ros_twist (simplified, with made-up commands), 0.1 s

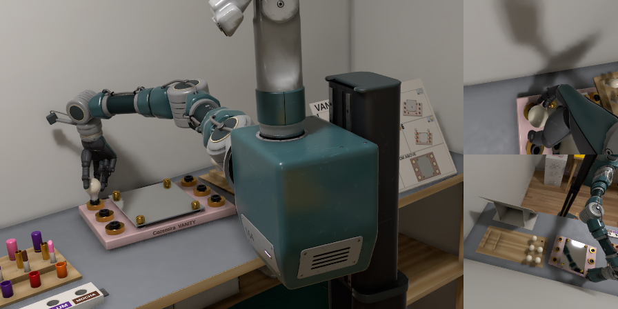R 282 -758 92, 23 37 -90, -49 -75 -43, 58, tips 15 10 124, 24 82 126, 6 83 126, -10 41 60, -22 41 54. Base. Camera 414 821 677, -30 -90 -32, -94 34 -7

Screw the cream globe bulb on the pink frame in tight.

twist: {linear: {x: 0.007, y: -0.006, z: -0.001}, angular: {x: 0.00, y: 0.00, z: 2.16}}
gripper: {position: 0.059}
thumb: {thumb_x: 0.000, thumb_y: 0.000, thumb_z: 0.000}
index: {index_x: -0.009, index_y: 0.010, index_z: 0.001}
middle: {middle_x: 0.000, middle_y: 0.000, middle_z: 0.000}
ring: {ring_x: 0.001, ring_y: 0.019, ring_z: -0.003}
little: {little_x: 0.012, little_y: -0.015, little_z: 0.013}
cmd_vel: {linear: {x: 0.000, y: 0.000}, angular: {z: 0.00}}
